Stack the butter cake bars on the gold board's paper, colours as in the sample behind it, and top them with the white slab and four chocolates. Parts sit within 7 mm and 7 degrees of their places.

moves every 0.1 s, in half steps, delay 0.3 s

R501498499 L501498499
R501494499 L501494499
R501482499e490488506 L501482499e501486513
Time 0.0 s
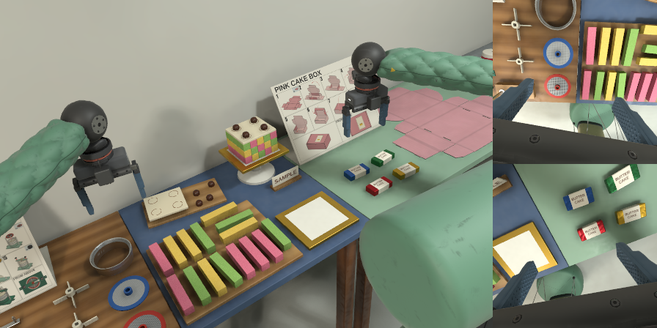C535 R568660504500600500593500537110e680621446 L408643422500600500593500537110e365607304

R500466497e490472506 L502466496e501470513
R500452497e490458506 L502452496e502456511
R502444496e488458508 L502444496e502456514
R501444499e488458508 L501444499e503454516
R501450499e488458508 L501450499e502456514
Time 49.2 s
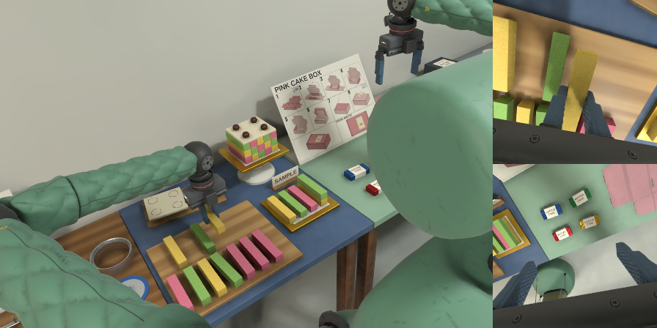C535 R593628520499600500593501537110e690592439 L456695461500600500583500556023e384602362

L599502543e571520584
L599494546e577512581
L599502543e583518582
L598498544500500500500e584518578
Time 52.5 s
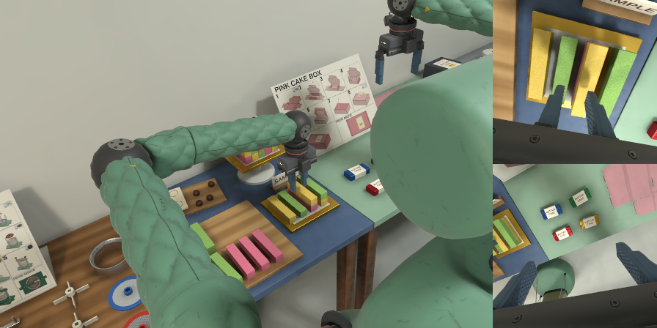C535 R593628519499600500593501537110e689593439 L513694482500600500584500555030e422605400

L441522403
L441514406500498500500
L442520407
L445524410e445516444
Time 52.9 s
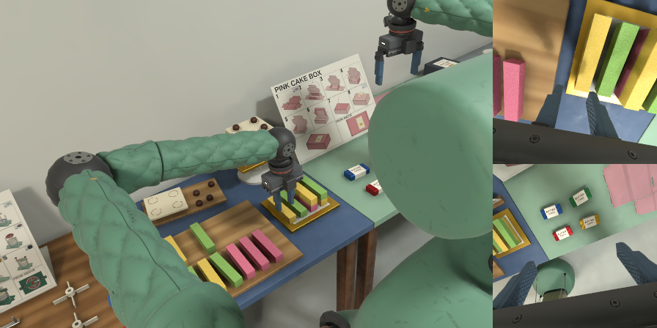C535 R593628519499600500593500537110e690593439 L501696463500600500584500555034e406603387

L458524431e461510459
Re485500510 L473522454
L489514475e495514494
Le503510503
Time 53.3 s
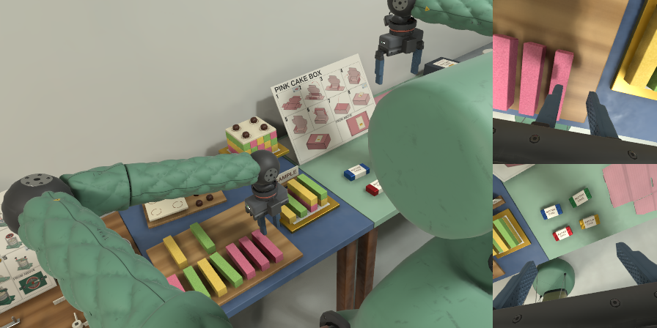C535 R593628519499600500593500537110e690592439 L490701446500600501583499556034e393605375

hold
L497498497
hold
hold
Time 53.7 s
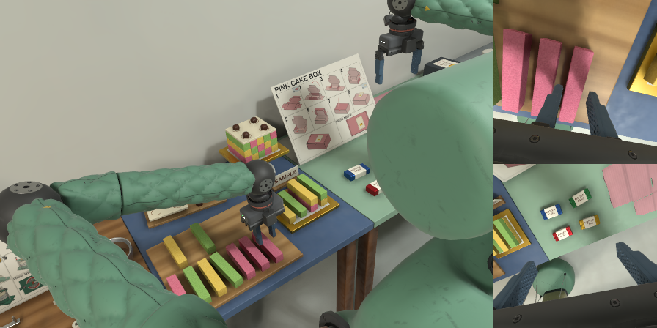C535 R593628519499600500593501537110e690592439 L489703443500600500583500556034e392606373

hold
hold
hold
L500522497
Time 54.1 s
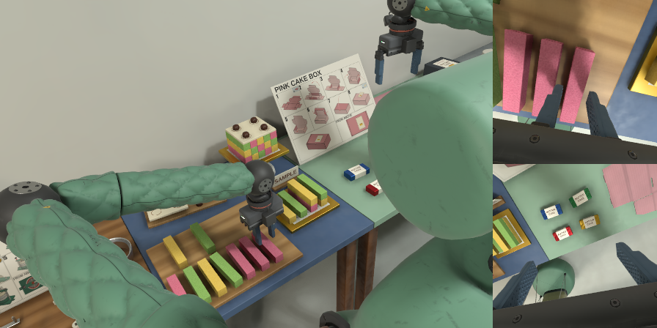C535 R593628519499600500593500537110e690592439 L488703443500600500583500556034e392606373

L500546497
L499546496
L497524497
L499506499500500500500
hold
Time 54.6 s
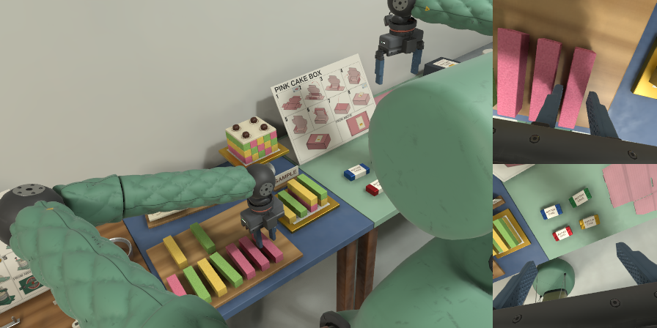C535 R593628519499600500593500537110e690592439 L489710443500600500583500556034e392610374

hold
L500496497500500500489
hold
hold
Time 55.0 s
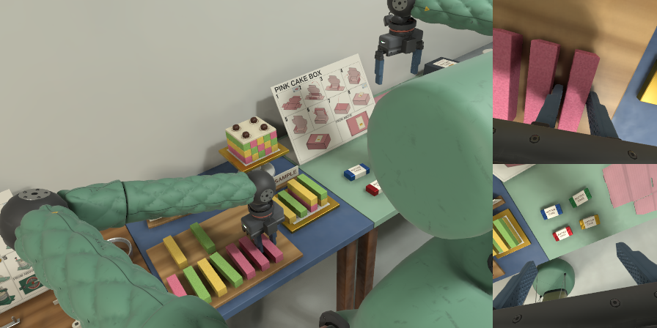C535 R593628519499600500593500537110e690592439 L489711443500600500583500556034e393611374

L497498497
hold
hold
hold
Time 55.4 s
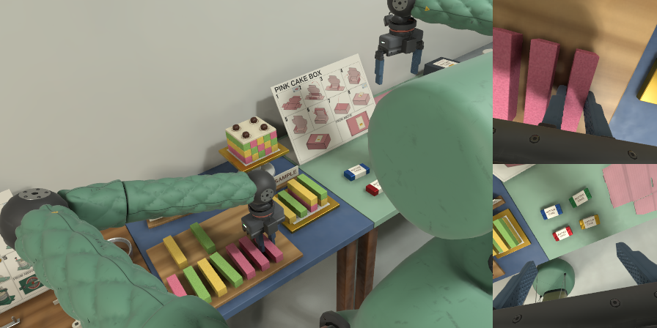C535 R593628519499600500593500537110e690592439 L489711443500600500583500556024e393611374

hold
hold
L500500497
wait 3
L499482499
L500466500
L505446509
L511434522
L523434544e529472533
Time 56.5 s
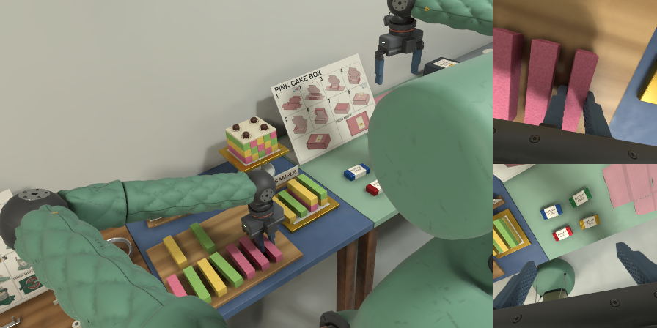C535 R593628519499600500593500537110e690592439 L489710443500600500583500556023e392609374

L532446560e546478550
L542464578e560492562
L544484586500502500500e567508567
L545496591
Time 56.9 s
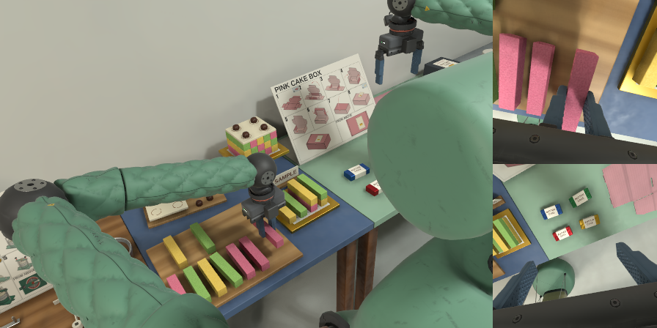C535 R593628519499600500593500537110e690592439 L492698449500600500583500556023e397603379

L545498591
L544502586
L542502581503502500500
L533506564e562524546
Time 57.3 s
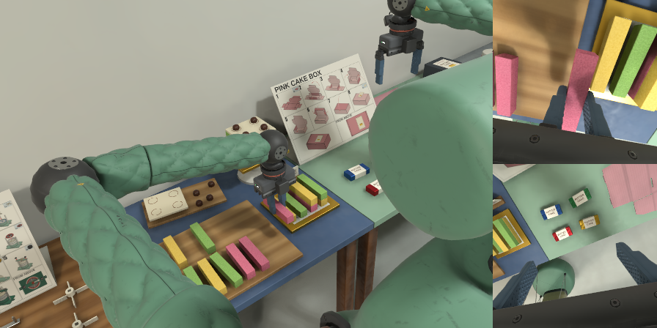C535 R593628519499600500593500537110e690592439 L502695470500600499584501555023e410604391

L521510542e547522536
L507506520e527516522
Le519516513
hold
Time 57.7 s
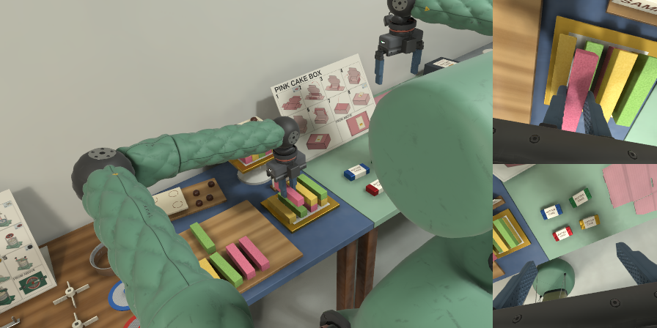C535 R593628519499600500593501537110e690591439 L509697484500600500584501554023e420607399

hold
hold
L500522497
L500544497
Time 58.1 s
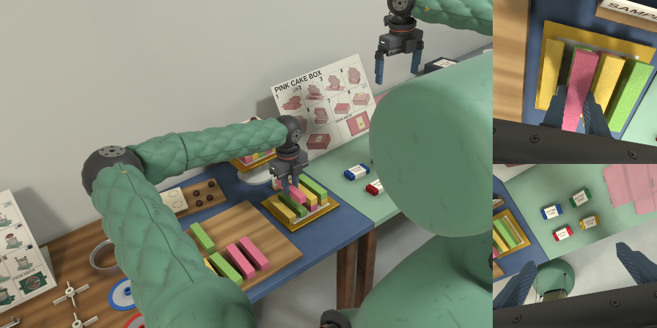C535 R593628519499600500593500537110e690592439 L510697485500600500584500554023e421608400

L499542496
L499520496501500499507e511516506
Le512508508
hold
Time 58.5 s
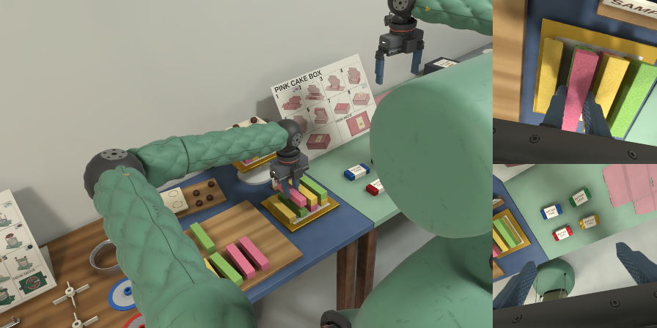C535 R593628519499600500593501537110e690592439 L510704485500600500584500554023e422612400

L500496497
hold
hold
hold
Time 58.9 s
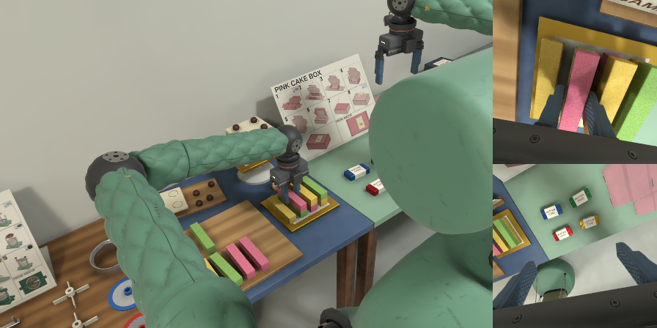C535 R593628519499600500593500537110e690591439 L510705484500600500584500554030e422611400

L500470497
L496446496
L477436489
L453450477
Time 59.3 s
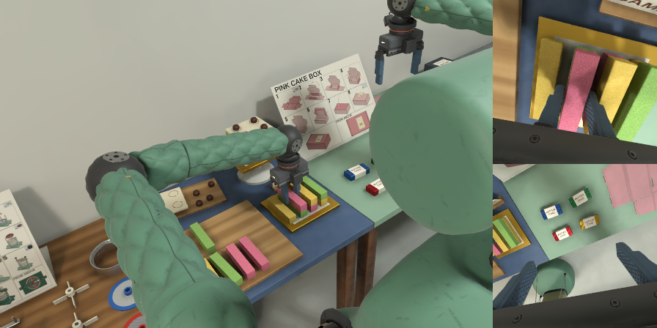C535 R593628519499600500593500537110e690591439 L510703485500600500584500554030e422611400

Re485504510 L427468468e453488464
L409490460499500499504e442498455
L402504456e442502452
L402504456
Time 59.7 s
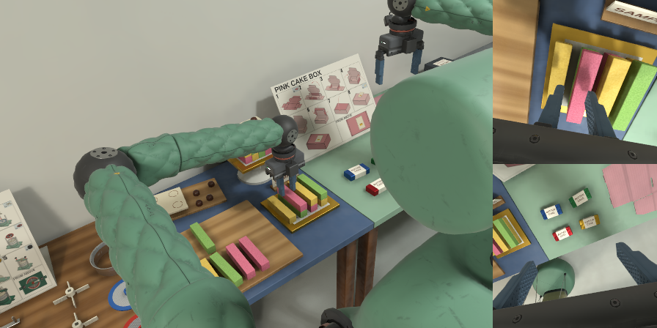C535 R593628519499600500593501537110e690591439 L504694482500600501584499554030e414605394

L402508456
L402508456
L399510455499498501500e448510444
L399510455e453506443
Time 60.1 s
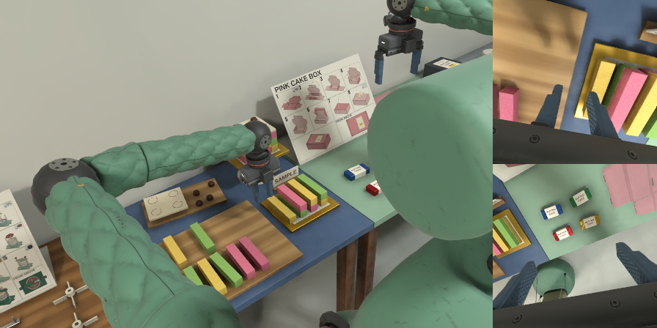C535 R593628519499600500593500537110e690591438 L484695474501600500584499554034e399604381

L401510457e453506443
L404514454e456512441
L405512459e460508445
Re487510512 L412524458e466520450
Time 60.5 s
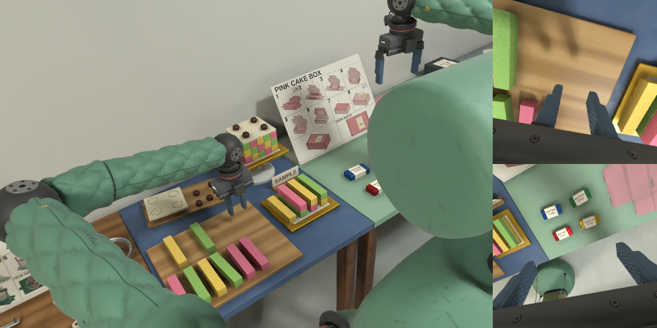C535 R593628519499600500593501537110e690592438 L464697465501600500584500555034e387605367

L434518470e479518468
L453522477e488520481
L478508490
L490502495
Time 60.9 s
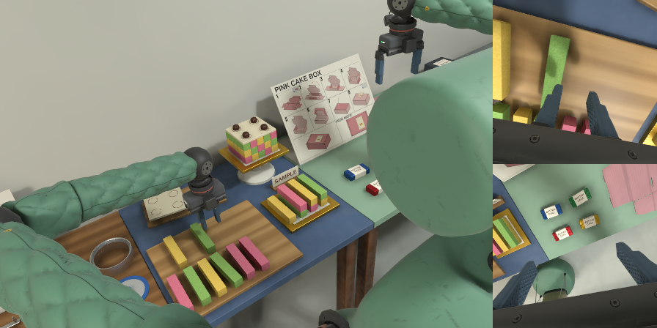C535 R593628519499600500593500537110e690592438 L444702456501600500584500555034e379607355

hold
hold
L499522496
L499544496501502501500
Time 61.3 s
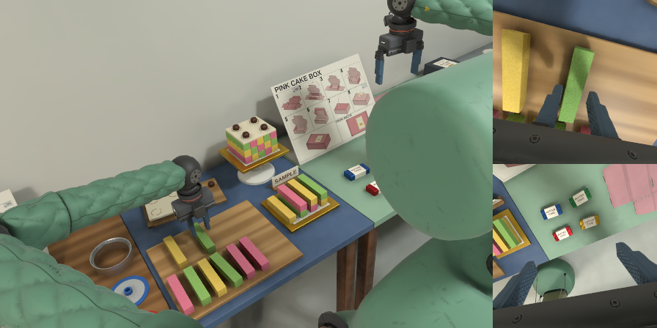C535 R593628519499600500593501537110e690592439 L441703455500600500584500555034e378607353

L499544496
L499524499
L499506499
L500500497
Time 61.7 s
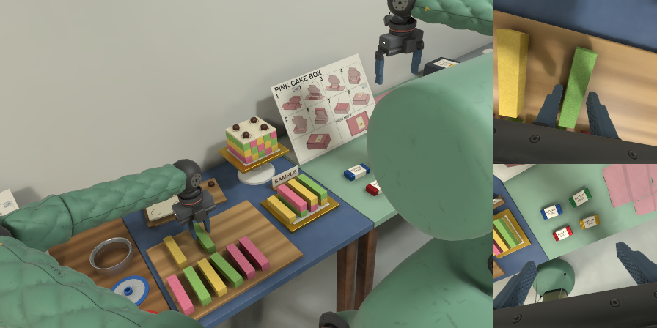C535 R593628519499600500593500537110e690592439 L441710455500600500584500554034e378611354

hold
L500498497501500499489
hold
hold
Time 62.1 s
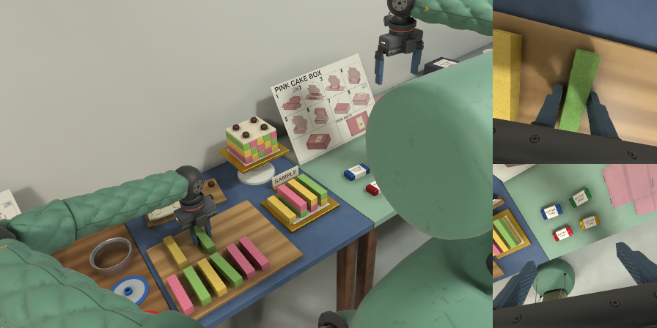C535 R593628519499600500593500537110e690592438 L441711455500600500584500554034e378611354

hold
hold
hold
hold
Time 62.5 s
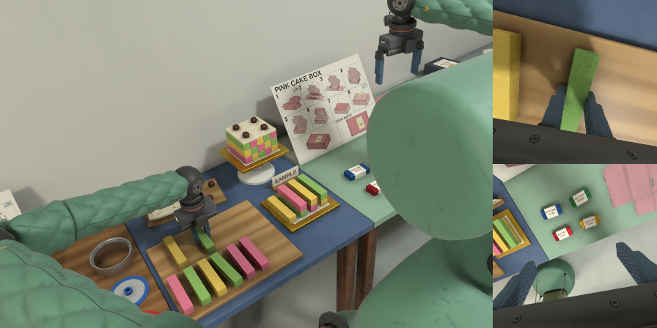C535 R593628519499600500593500537110e690592439 L441711455500600500584500554024e378611353

hold
L499482499
L501466499e506486513
L514442504
L531430510
L555432520
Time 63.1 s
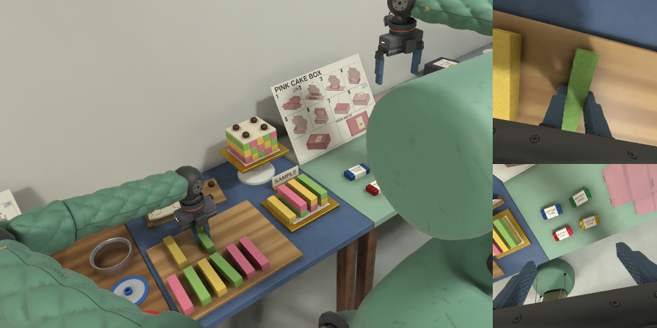C535 R593628519499600500593500537110e690592439 L441710455500600500584500554024e378610353

L575448527e540486563
L594470534e553492578
Re485500510 L602484540e561500590
L607498539e567510588
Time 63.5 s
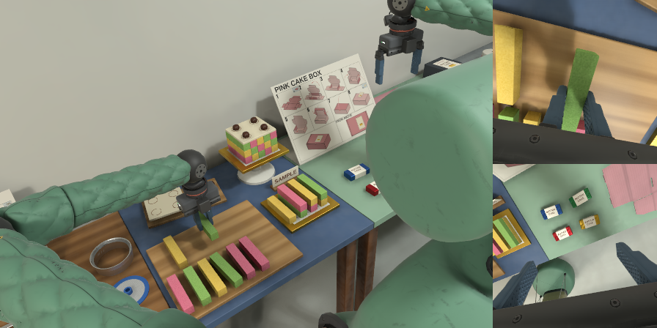C535 R593628519499600500593500537110e690592438 L449697458500600501584500554024e382604359

Re488490511 L608492541500498500500
L604502536e574520584
Re488496511 L604494539500500500500e577520579
L600508535e577528576
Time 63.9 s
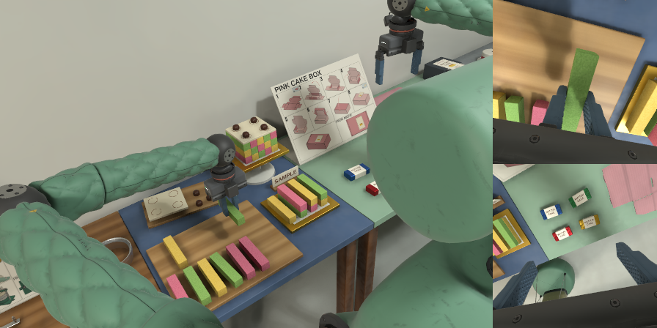C535 R593629519500600500593500537110e690593439 L473696468500600500584500554024e394603375

Re490494509 L595498539e581516570
L579510529e567528558
L554506519e549522540
L527508506e531520526
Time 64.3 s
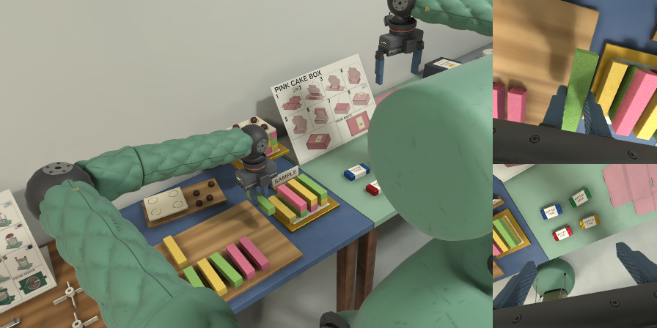C535 R593628519499600500593500537110e690593439 L491695475500600499584501555024e408605389

Re487498509 L507500502e518510514
hold
hold
hold
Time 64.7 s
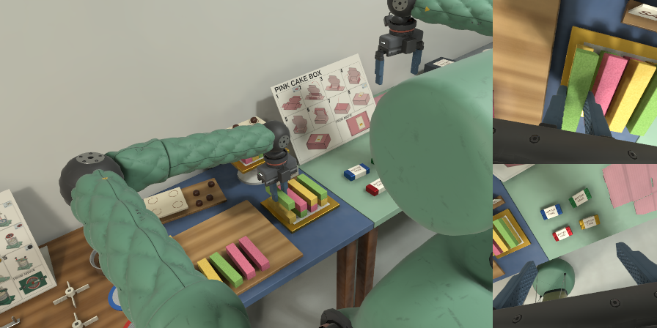C535 R593628519499600500593500537110e690591439 L501697479500600499584501555024e413606394

hold
hold
hold
L499522496
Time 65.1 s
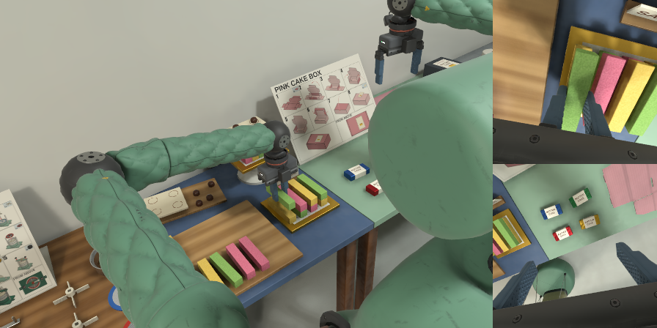C535 R593628519499600500593500537110e690591438 L501697479500600500584500554024e414606394

L500544497
L500542497
L499516499501500499506
hold
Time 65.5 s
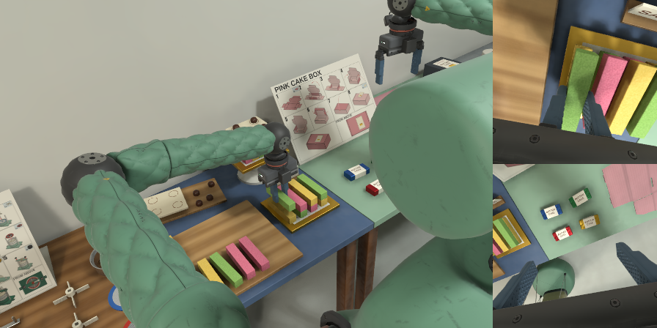C535 R593628519499600500593500537110e690591438 L501702479500600500584500554024e414609394

L499498496
hold
hold
hold
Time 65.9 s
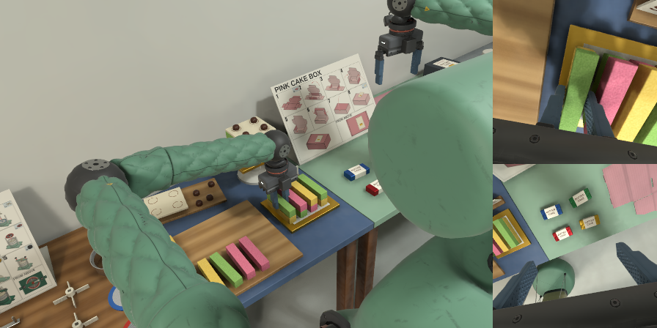C535 R593628519499600500593500537110e690591438 L501705479500600500584500554030e414611394

L499472499
L498446494e503478503
Re488506511 L483436475
L469446450
L452474425500502500500
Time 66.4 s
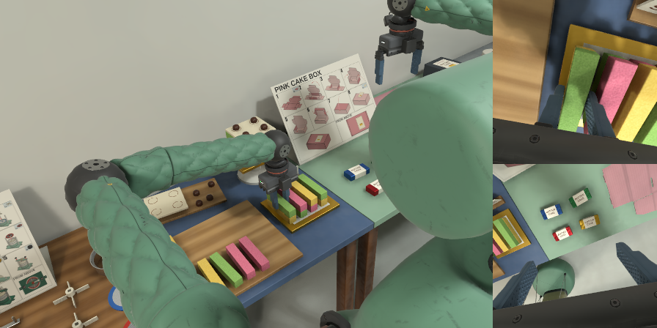C535 R593628519499600500593500537110e690591438 L501702479500600500584500554030e413608394

L443492411500502500504e442492447
L435510402
L438512403
L438514403499502501500
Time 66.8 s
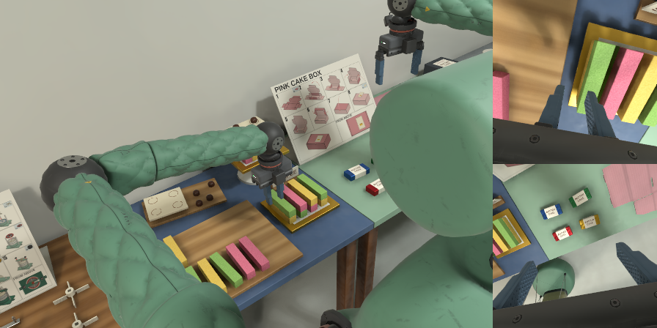C535 R593628519499600500593500537110e690592439 L492694466500600501584500554030e402603384

L437518401e442508431
Re490500509 L439522404e448508429
L441522408e452512430
L454530426e466524447
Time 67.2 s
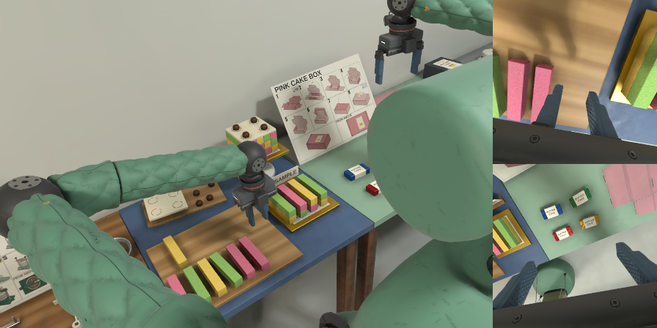C535 R593628519499600500593500537110e690592439 L480697446500600500585500553034e388604368

Re485500510 L470518454500502500500e478514469
L486514475
hold
L499502496
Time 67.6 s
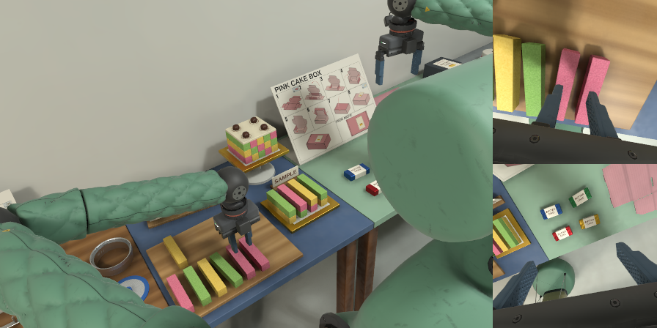C535 R593628519499600500593500537110e690593439 L471703432500600500585500553034e379606355

hold
hold
hold
L499522499
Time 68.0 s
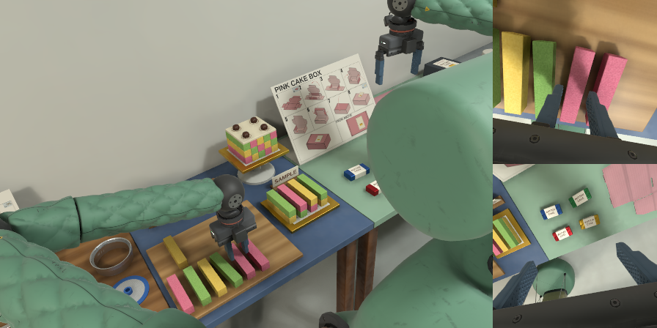C535 R593628519499600500593501537110e690592439 L470703431500600500585500552034e378606354

L500546500499498499500
L501544499
L501524499
L500506497
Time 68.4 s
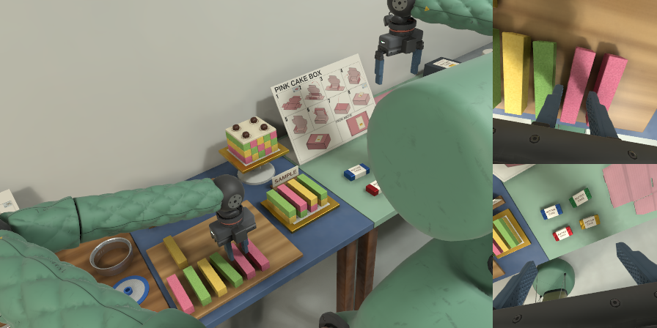C535 R593628519499600500593500537110e690592439 L470706431500600500585500552034e379608355

hold
hold
L499496499500500500489
hold
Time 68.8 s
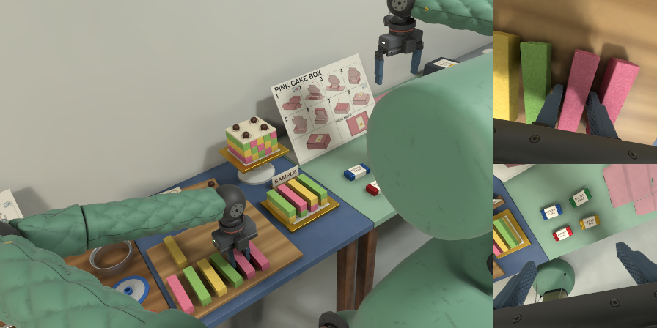C535 R593628519499600500593500537110e690592439 L470712431500600499585500553034e379611355

hold
hold
hold
hold
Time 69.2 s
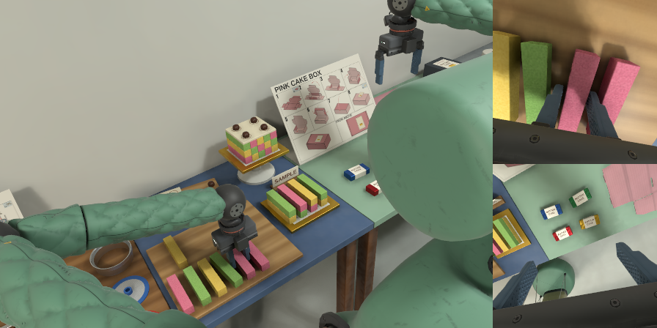C535 R593628519499600500593500537110e690592439 L470711431500600499585500553025e379611355

L500484497
L500466497e501484504
L507442505e504470507
L516430515e510468518
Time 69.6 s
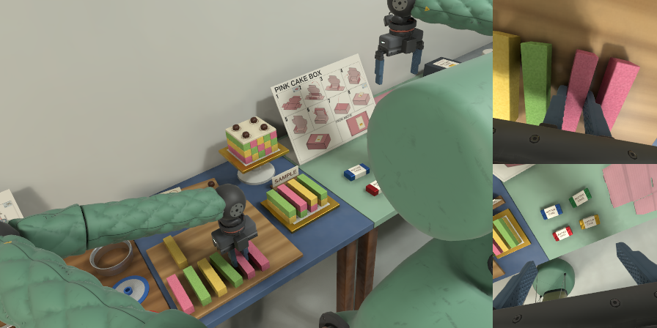C535 R593628519499600500593500537110e690592439 L470711431500600499585500553023e379610355

L536432538e530478546
L553446560500500500500e544480568
L567466576e562492589
L570480582e567500591
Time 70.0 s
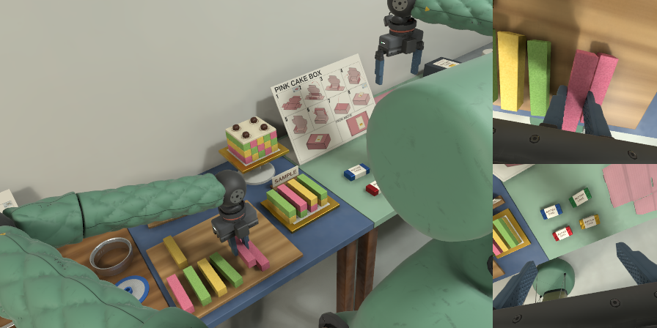C535 R593628519499600500593500537110e690592439 L473698435500600499585500553023e381603358

Re487504509 L571490581e569510591
L571488581503500500500e575508585
L574494581e578516583
L573488582503498500500e580516579
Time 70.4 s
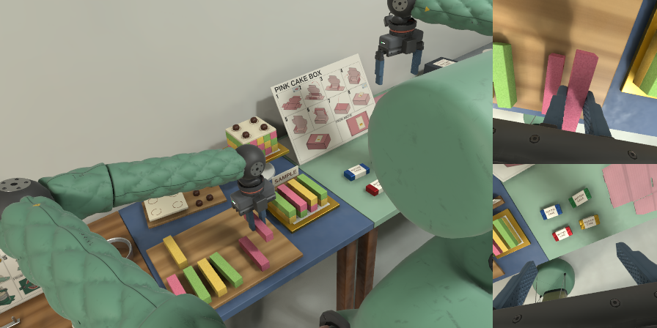C535 R593628519499600500593500537110e690591439 L489694454500600499585500553023e393601375

L573492580e587514578
L573494580
L573496582
L571492584
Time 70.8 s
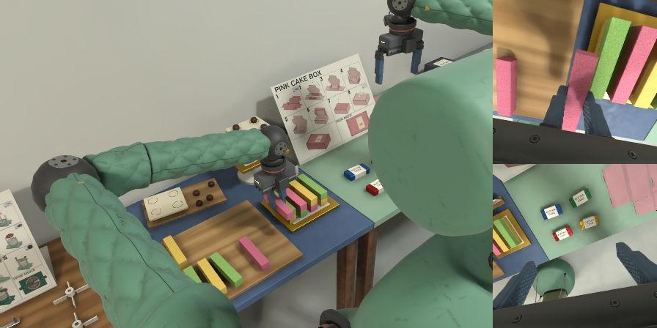C535 R593628519499600500593500537110e690591439 L503692469500600500584500554023e409602390

L570498579e598520563
L569498575
L553500560
L537508539
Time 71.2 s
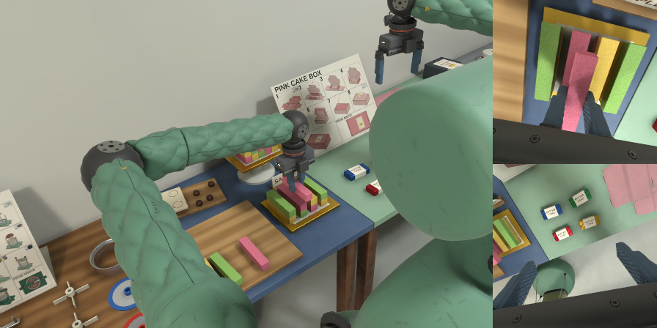C535 R593628519499600500593500537110e690592439 L518692486500600499584500554023e427605403

L517504519
hold
hold
L497496497
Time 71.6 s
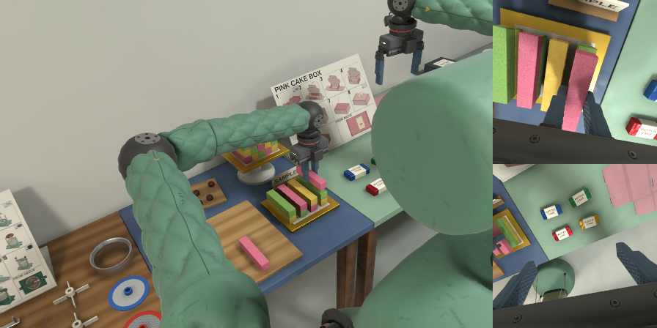C535 R593628519499600500593501537110e690592439 L527694496500600500584500554023e438608409

hold
hold
hold
hold
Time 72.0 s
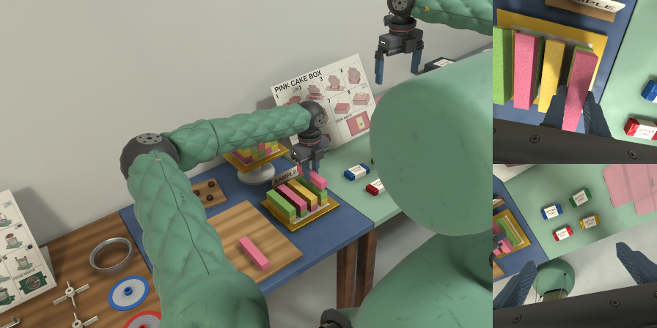C535 R593628519499600500593500537110e690592439 L527694496500600500584500554023e438608409

L499512499500498500500
L499526499
L499524499
L499510499500500500507
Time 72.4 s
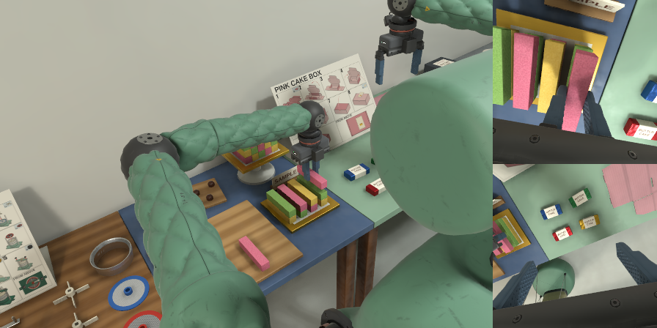C535 R593628519499600500593500537110e690592439 L527695496500600500584500554023e438608409

hold
hold
hold
hold
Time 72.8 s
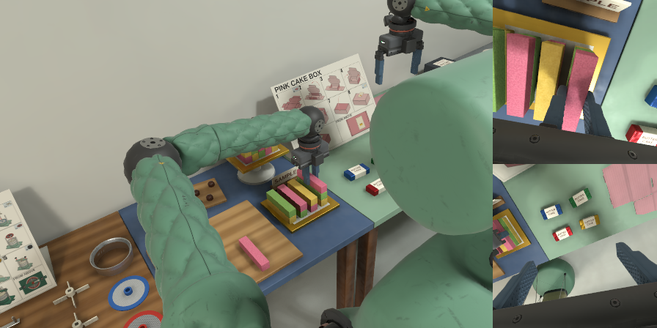C535 R593628519499600500593500537110e690592439 L526698496500600500584500554030e439611409

hold
L500472497e511492506
L498448494e504480502
Re487500509 L483438481e485474492
L466448458500498500500e466476482
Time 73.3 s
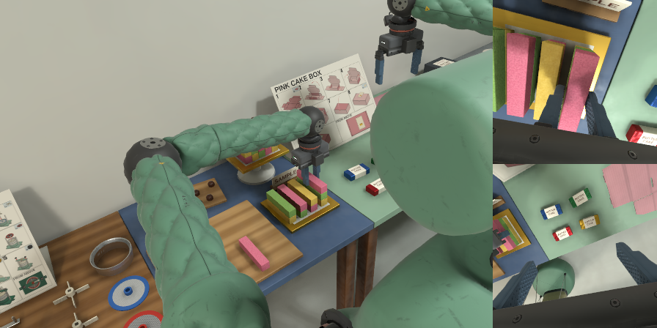C535 R593628519499600500593500537110e690592439 L527697496500600500584500554030e439610409

L447474434500496500500
L434488422500496500504
L427508415
L429512416500498500500e428504452
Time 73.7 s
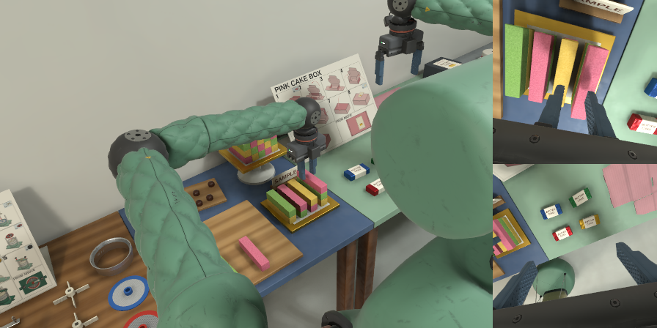C535 R593628519499600500593501537110e690591439 L521687489500600501583500555030e430602404

L430514415500496500500e432502450
L429514413e431508446
L430514415499496499500e435510445
L430514415
